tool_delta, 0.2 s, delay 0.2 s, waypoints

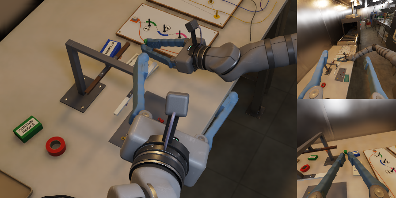R -48 975 928, -83 26 50, 52 0 86, 9. L 27 538 437, 23 25 94, 90 31 -30, 124. Camera 1142, -4 79 61, 100 5 0

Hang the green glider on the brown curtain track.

R511477533501500500491 L500500500
